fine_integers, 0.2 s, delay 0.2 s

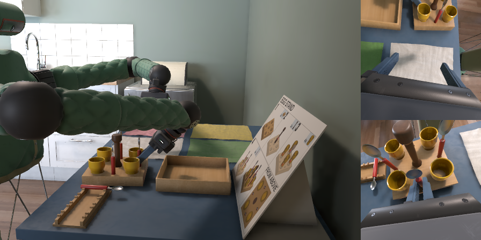R 633 -64 56, -69 -11 -72, -15 99 0, 11. L 591 182 119, -2 -57 -82, -100 4 0, 109. Base. Camera 976 -1058 419, -20 95 -22, 98 21 2
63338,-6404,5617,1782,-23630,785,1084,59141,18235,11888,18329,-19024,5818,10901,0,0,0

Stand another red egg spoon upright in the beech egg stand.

63343,-6404,5573,1777,-23619,798,2584,59164,18215,11873,18336,-19030,5808,10901,1,-3,-1
